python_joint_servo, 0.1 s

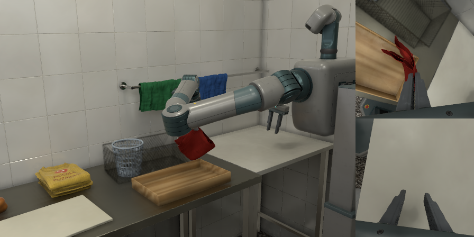R joints 84 51 -100 117 71 -73 -32, 569 -255 136, 17 3 -98, 97 18 17, 46. L joints 47 69 -38 125 84 -83 90, 524 334 259, 27 -31 -91, 61 -68 41, 4. Torso joints 885. Base. Camera -841 1286 710, 83 -51 -24, -53 -85 -2
right.servo_j([1.466, 0.893, -1.744, 2.035, 1.239, -1.280, -0.556])
right.gripper.move(0.046)
left.servo_j([0.815, 1.210, -0.657, 2.189, 1.471, -1.440, 1.578])
left.gripper.move(0.004)
torso.move(0.885)
base.move(0.000, 0.000, 0.000)

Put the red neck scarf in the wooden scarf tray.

left.servo_j([0.756, 1.202, -0.681, 2.207, 1.406, -1.388, 1.591])
left.gripper.move(0.006)
